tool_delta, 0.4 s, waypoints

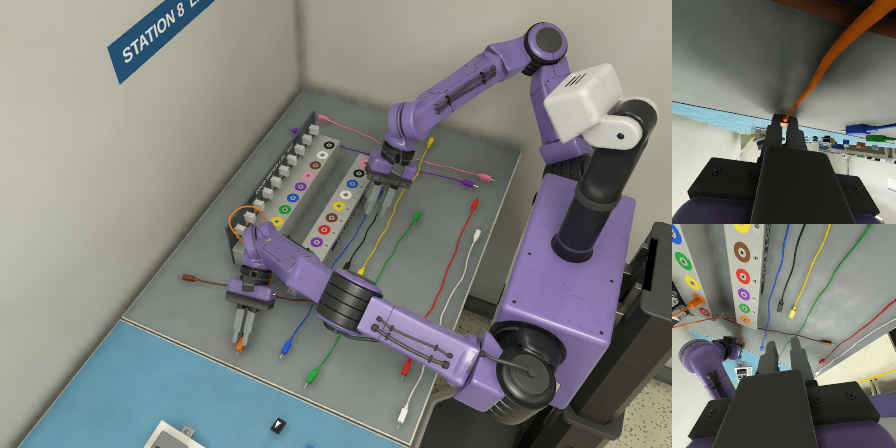R 84 978 871, -30 89 -33, 95 32 -1, 21. L -201 1130 641, -22 67 -71, 96 0 -29, 11. Base. Camera 1149, 0 76 65, 100 0 0

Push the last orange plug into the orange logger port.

R500499500 L488500480500507500489 B500500500
